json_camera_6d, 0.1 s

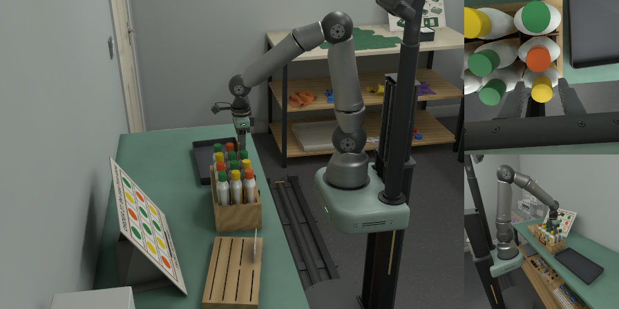R 34 -32 1842, 3 88 47, -11 -47 88, 45. Base. Camera 1032, -4 -88 -47
{"arm": {"position": [0.034, -0.032, 1.842], "rotation": [-0.993, 0.084, -0.084, -0.113, -0.465, 0.878], "gripper": 0.045}, "base": [0.000, 0.000, 0.000]}

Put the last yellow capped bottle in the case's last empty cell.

{"arm": {"position": [0.034, -0.032, 1.842], "rotation": [-0.993, 0.084, -0.083, -0.113, -0.465, 0.878], "gripper": 0.054}, "base": [0.000, 0.000, 0.000]}
